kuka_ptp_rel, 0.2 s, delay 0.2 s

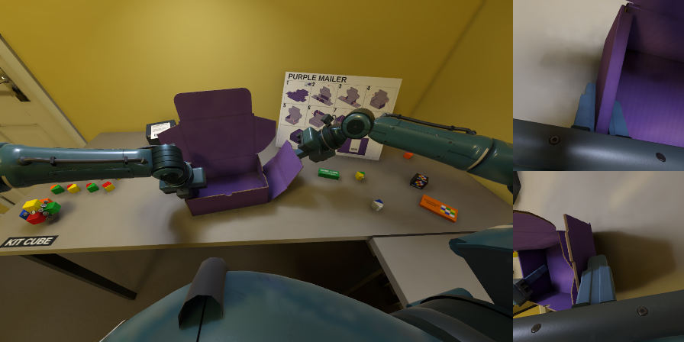R joints 74 69 -78 111 94 -48 45, 500 -217 100, 41 54 -74, 1 -81 -58, 0. L joints 97 31 -113 107 65 -65 84, 501 101 22, 41 -2 -91, -2 -100 1, 9. Torso joints 295. Base. Head -13 43. Camera 108 -18 447, 71 -16 -69, -22 -98 0

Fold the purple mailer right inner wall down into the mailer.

L: GRIP(0.0)
